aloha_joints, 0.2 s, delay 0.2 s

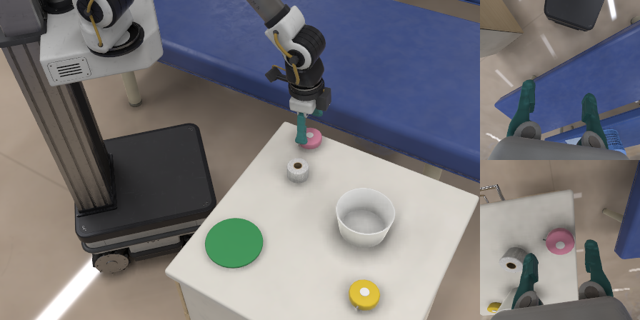R joints 34 40 -5 95 5 41 -4, 421 -466 50, 6 -5 -100, 62 79 0, 72. L joints -30 18 1 107 0 55 31, 402 -22 154, 0 0 -100, 0 100 0, 72. Torso joints 564. Camera 166 -1261 887, 9 66 -75, 97 -21 -7
[-0.515, 0.322, 0.016, 1.860, -0.007, 0.959, 0.535, 1.00, 0.598, 0.694, -0.095, 1.661, 0.092, 0.717, -0.071, 1.00, 0.564]

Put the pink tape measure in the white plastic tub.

[-0.515, 0.321, 0.016, 1.861, -0.007, 0.959, 0.535, 1.00, 0.606, 0.757, -0.089, 1.656, 0.100, 0.657, -0.079, 1.00, 0.564]
